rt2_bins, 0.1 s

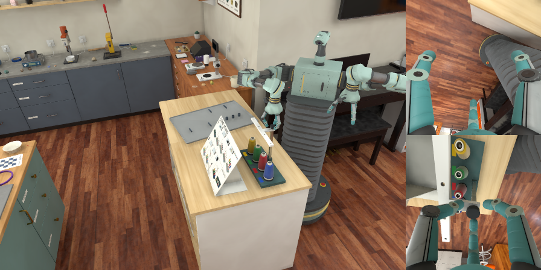R 533 -152 304, 0 0 -100, -31 95 0, 42, tips 0 -29 147, 25 15 147, -25 15 146. L 404 207 377, 0 0 -100, 0 -100 0, 142, tips 0 82 147, 71 -41 147, -71 -41 147. Base. Camera 1945 140 1232, -73 -38 -57, -43 90 -5

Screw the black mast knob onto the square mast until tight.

0 128 128 128 128 128 128 180 128 128 128 128 128 128 128 128 128 128 128 128 128 128 128 0 128 128 128 128 128 128 128 128 128 128 128 128
